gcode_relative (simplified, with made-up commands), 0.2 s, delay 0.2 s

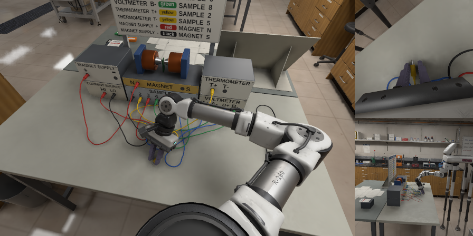R 532 163 15, -45 20 -87, 42 91 -1, 21. Base. Head 12 49. Camera 246 16 597, 65 14 -75, 21 -98 0

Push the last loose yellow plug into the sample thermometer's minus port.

G91 G1 X0.0 Y0.0 Z0.0 A0.0 B0.0 C0.0 S41.9
